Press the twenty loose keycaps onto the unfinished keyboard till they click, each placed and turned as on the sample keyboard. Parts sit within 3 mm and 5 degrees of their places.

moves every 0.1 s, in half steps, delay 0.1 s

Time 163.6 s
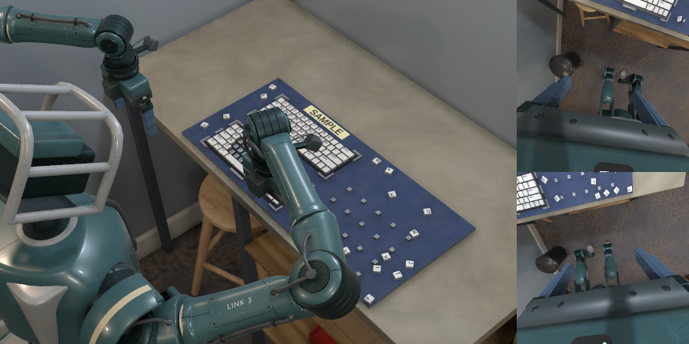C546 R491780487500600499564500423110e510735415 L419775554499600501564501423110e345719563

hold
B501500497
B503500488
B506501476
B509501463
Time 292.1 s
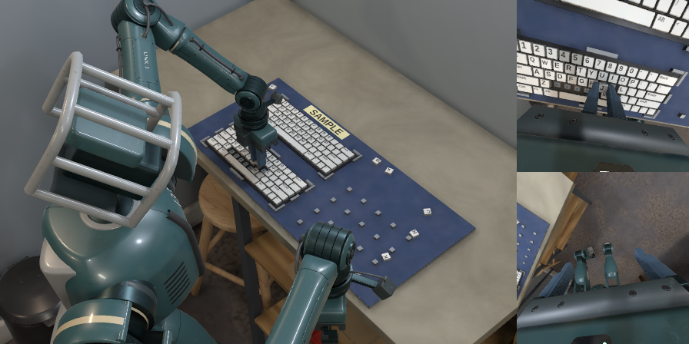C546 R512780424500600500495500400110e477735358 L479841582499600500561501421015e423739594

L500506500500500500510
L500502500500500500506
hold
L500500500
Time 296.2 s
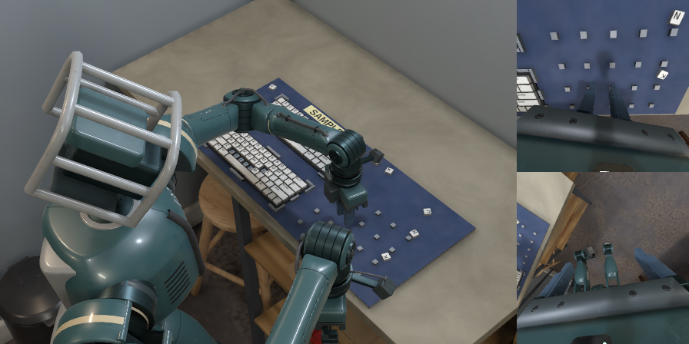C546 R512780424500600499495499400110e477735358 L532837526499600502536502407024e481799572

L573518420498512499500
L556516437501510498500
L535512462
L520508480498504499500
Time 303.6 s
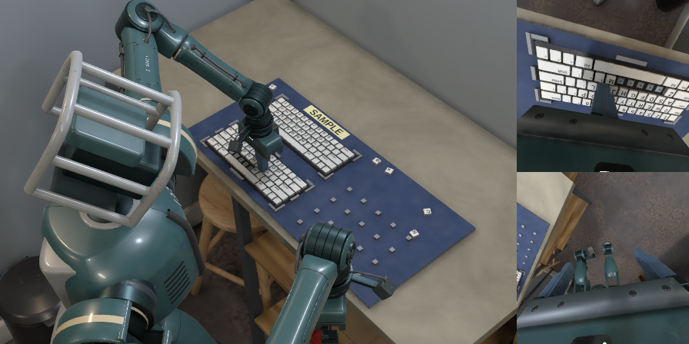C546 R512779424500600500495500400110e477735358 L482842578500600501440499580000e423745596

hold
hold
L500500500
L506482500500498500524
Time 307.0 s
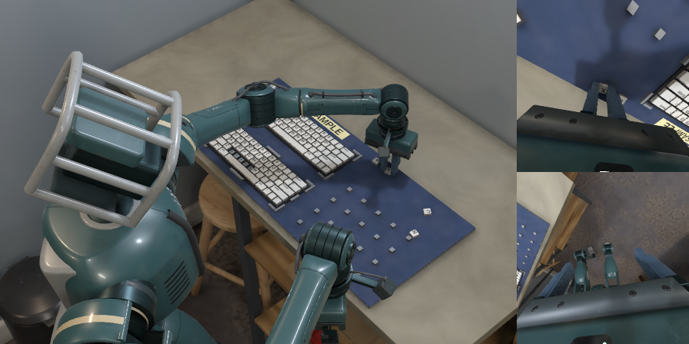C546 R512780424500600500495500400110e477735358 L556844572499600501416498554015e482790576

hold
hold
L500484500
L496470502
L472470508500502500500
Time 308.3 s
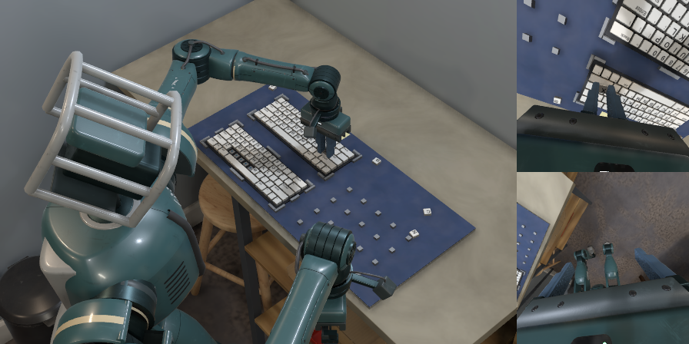C546 R512780424500600500495500400110e477735358 L513835583499600501425499567015e441768599

L373502532499514502500e402382495
L373506532497514500500
L373508532497512500500
L373514532500512500500
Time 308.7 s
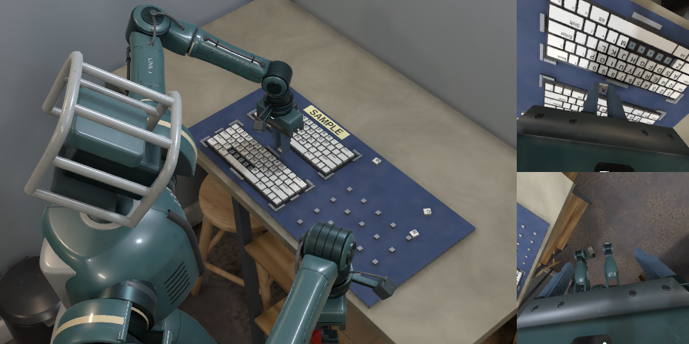C546 R512779424500600500495500400110e477735358 L487836590499600500432499574015e422744596

L379514531502512501500
L399514527500512500500
L422512521500508500500
L453510512500506500500
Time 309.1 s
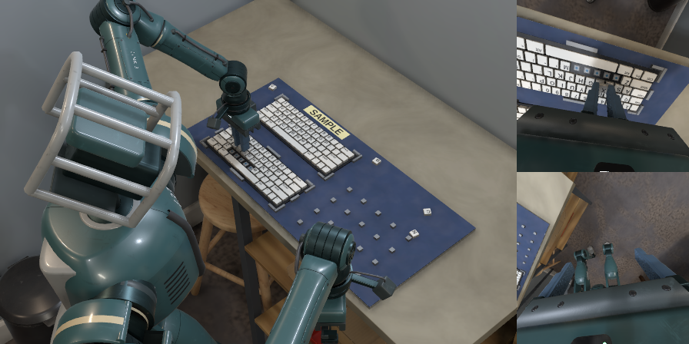C546 R512780424500600500495500400110e477735358 L465839595500600500438500579015e411733589

L475506508
L490504502
hold
hold
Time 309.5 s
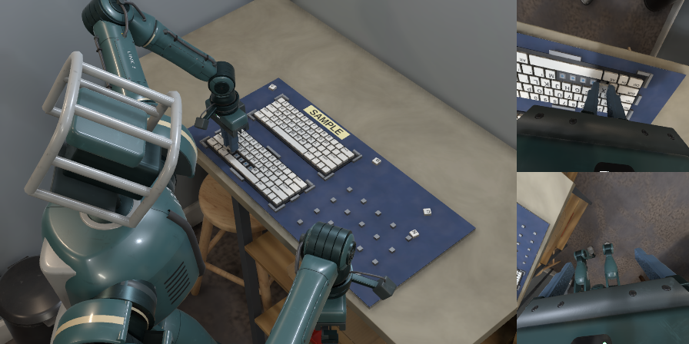C546 R512780424500600500495500400110e477735358 L462840596500600500439500580015e410732588

hold
L500506500
L497512500
L497512500500500503500
L500506500499500502510
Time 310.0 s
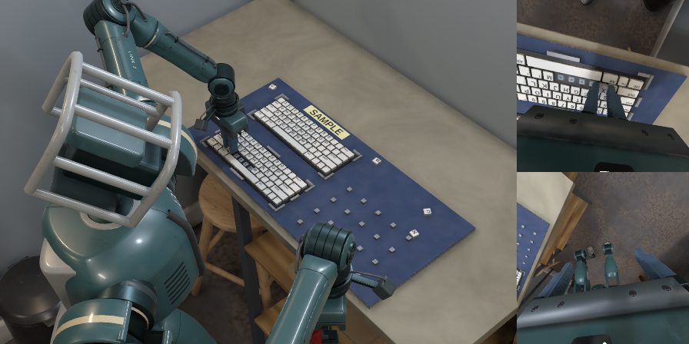C546 R512780424500600500495500400110e477735358 L461842596499600500439499580015e410733589

L503502500500500500506
hold
L500500500
hold
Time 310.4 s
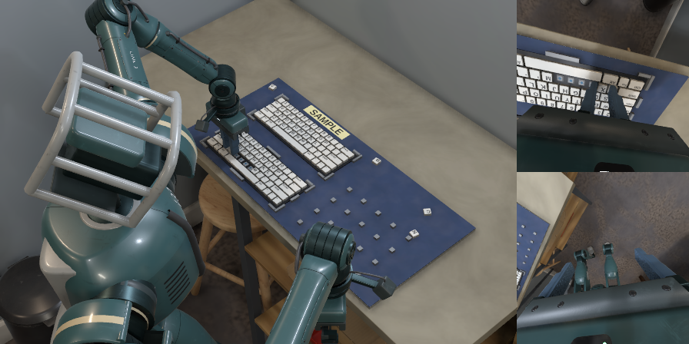C546 R512780424500600500495500400110e477735358 L462842596499600500440499580021e411733589

L500496500
L500494500
hold
L500498500
hold
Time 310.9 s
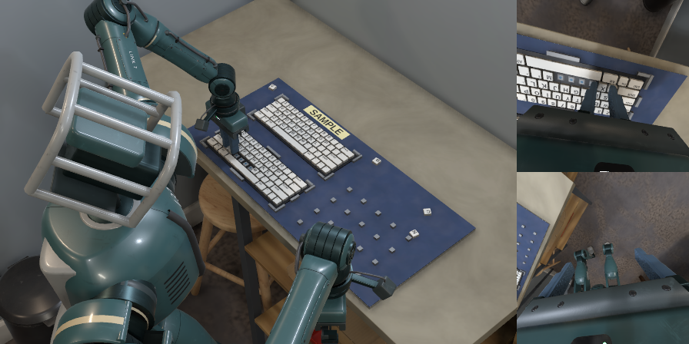C546 R512780424500600500495500400110e477735358 L462841596499600500439499580021e410733588

hold
L500500500500500500479
hold
hold
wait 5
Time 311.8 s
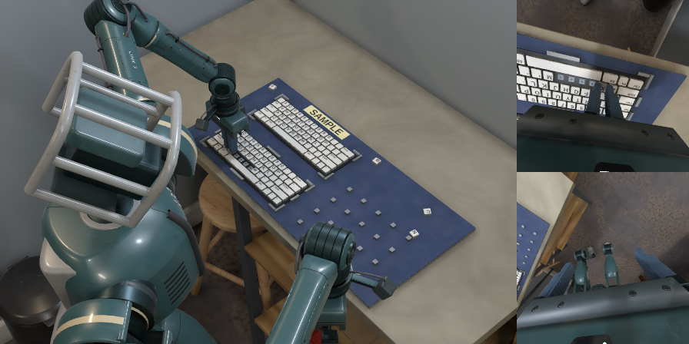C546 R512780424500600500495500400110e477735358 L462841596499600500439499580001e410733588

hold
hold
L500502500
L500506500
L500512500
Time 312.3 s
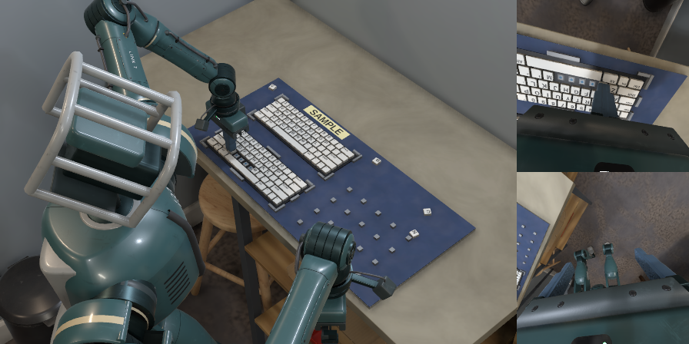C546 R512780424500600500495500400110e477735358 L462842596499600500439499580000e411733589

L500518500
L500520500
L500520500
hold
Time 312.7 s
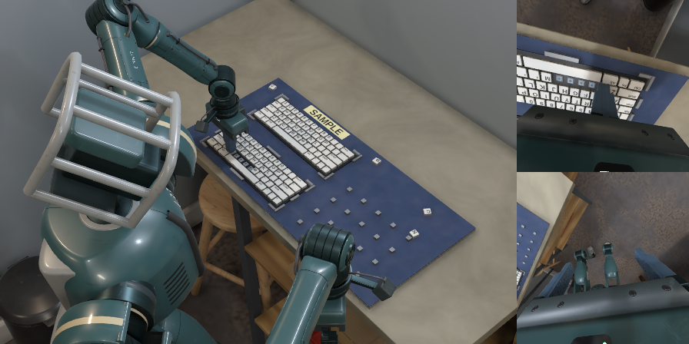C546 R512780423500600500495500400110e477735358 L462843596499600501439499579000e411734589

hold
L502500501
L507482498499500502524
L527476486500494500500
L551478470500486500500
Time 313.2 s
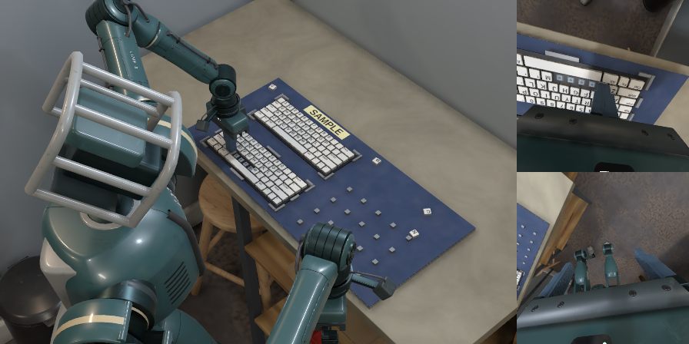C546 R512780424500600499495499400110e477735358 L463841596498600500439499579007e411733589

L582486456500480500500
L605488447500476500500e554554535
L614488442500472500500
L619488441498470499500
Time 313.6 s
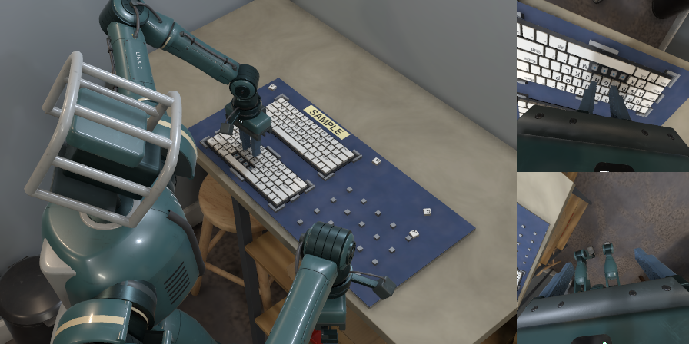C546 R512779424500600499495499400110e477735358 L481837586498600501428498569024e422743595

L616492441500470500500
L616494441500472500500
L616496441500472500500
L617498442501472498500
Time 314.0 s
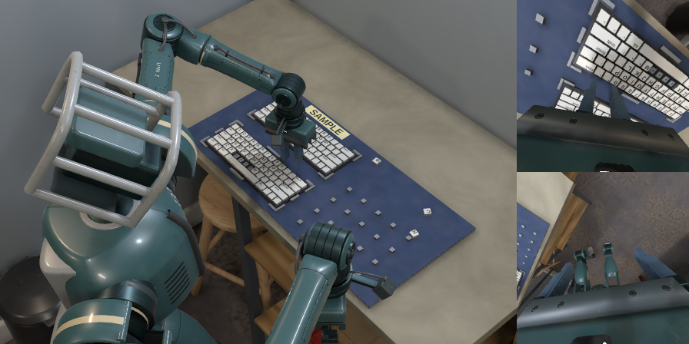C546 R512779424500600499495499400110e477735358 L505836574498600500415498553024e440767599

L617502442501472498500e613614465
L616504441501472498500
L617504439501472498500
L616508441500472500500
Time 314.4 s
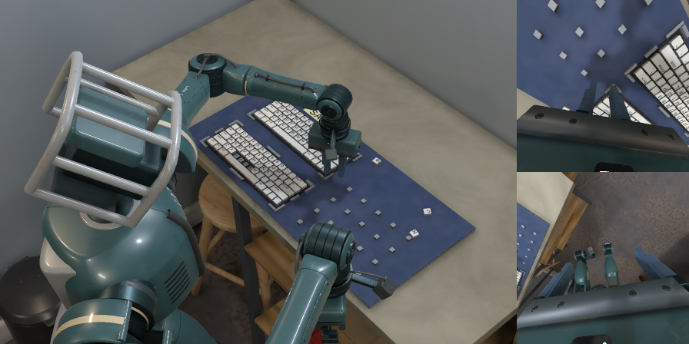C546 R512779424500600499495499400110e477735358 L530836562499600501406498534024e464787589

L616510441500472500500
L616512441501472498500
L619514441503472497500
L614516442501474498500
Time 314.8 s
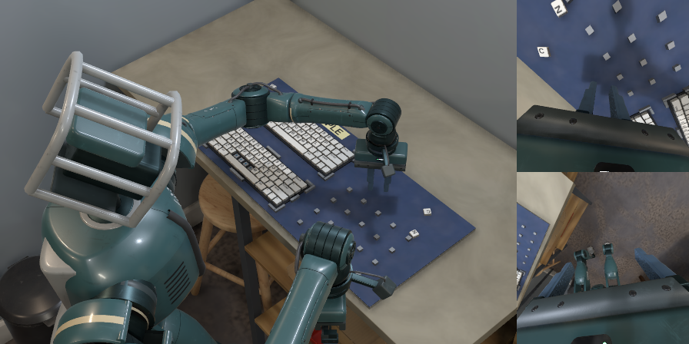C546 R512780424500600499495499400110e477735358 L554837549498600501401498514024e487793570

L595516452500478497500
L574514466501482496500
L547510482503490497500
L526506491501496498500
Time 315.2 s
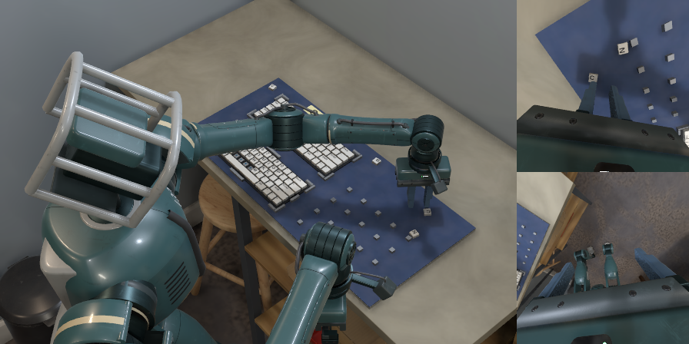C546 R512780424500600499495499400110e477735358 L572840540498600501400498498024e500789552

L511504499
hold
hold
hold
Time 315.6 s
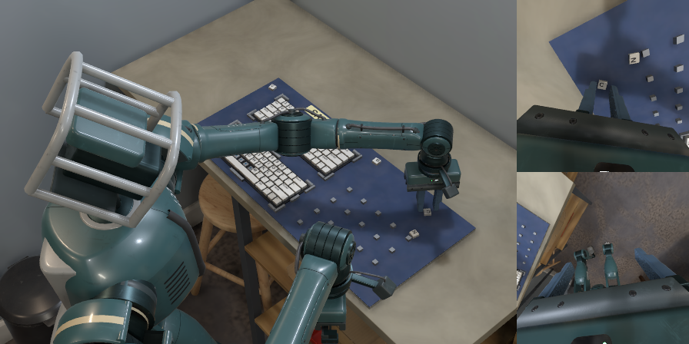C546 R512780424500600500495499400110e477735358 L574841539499600501400499497024e500789551

hold
L500512500
L500522500
L500520500
hold
